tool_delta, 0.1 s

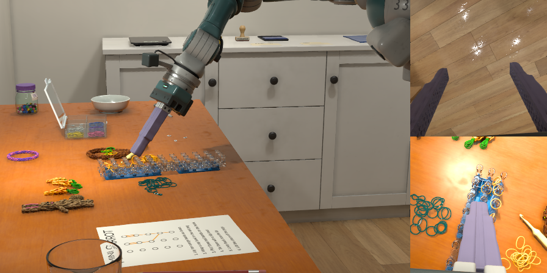R -126 347 1243, -52 81 -28, -47 0 88, 0. L 492 355 958, -5 100 -1, 25 2 97, 80. Camera 396, 0 25 97, 100 0 0

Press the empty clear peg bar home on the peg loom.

R497501503500500500501 L500500500
